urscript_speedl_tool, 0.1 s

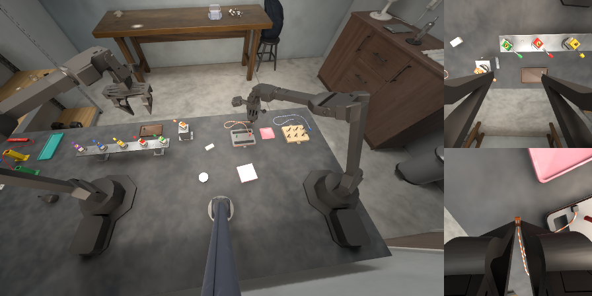R 164 626 551, 3 100 1, -25 1 -97, 6. L -313 419 416, 3 100 -1, -100 3 -4, 66. Camera 653, 0 86 51, 100 0 0

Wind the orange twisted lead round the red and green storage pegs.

speedl(in_tool([-0.090, 0.030, -0.184, 0.00, 0.00, 0.00]), a=5) # right
rq_move(249) # right
speedl(in_tool([0.000, 0.000, 0.000, 0.00, 0.00, 0.00]), a=5) # left
rq_move(0) # left
